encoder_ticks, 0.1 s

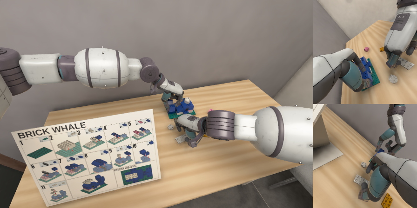R joints 108 50 -104 129 37 -54 59, 569 -52 35, 0 0 -100, 80 60 0, 22, tips 24 28 133, 25 88 135, 8 54 93. L joints 113 42 -98 103 85 -41 -4, 714 22 86, 0 -2 -100, -42 91 -2, 13, tips 22 -34 152, 23 -80 154, 9 -56 79. Torso joints 403. Base. Head 11 46. Camera 224 15 595, 68 13 -72, 19 -98 0
3275,2622,864,3520,2472,1433,2719,22,24,28,133,25,88,135,8,54,93,3335,2528,931,3225,3016,1581,1999,13,22,-34,152,23,-80,154,9,-56,79,403,0,0,2048,2171,2574

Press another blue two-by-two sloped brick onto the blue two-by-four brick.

3275,2622,864,3521,2472,1432,2720,22,24,28,133,25,88,136,8,54,93,3335,2528,932,3228,3016,1578,2000,0,22,-41,151,24,-73,153,9,-56,79,403,0,0,2048,2169,2575
